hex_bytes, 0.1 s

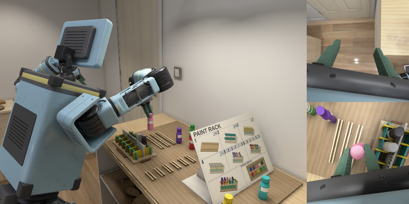R -25 444 1150, 36 91 -20, -48 0 -88, 26. L -490 312 1454, 38 82 43, 38 29 -88, 70. Base. Camera 651, 0 30 95, 100 1 0

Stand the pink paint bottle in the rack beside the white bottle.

7908D27A77DB80586AFFF8008008008008008005CC800800800
